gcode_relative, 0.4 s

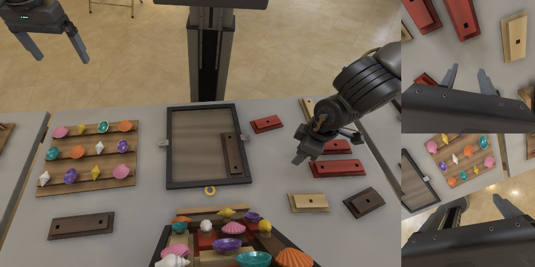R 404 -349 1072, 0 0 -100, 0 -100 0, 110. L 497 307 844, 0 0 -100, 90 -43 0, 47. Camera 807 32 1393, -54 -4 -84, -9 100 1

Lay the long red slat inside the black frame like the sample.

T1 G91 G1 X0.0 Y0.1 Z0.0
T2 G91 G1 X4.4 Y104.3 Z-3.2 A-0.2 B0.2 C26.9 S46.5
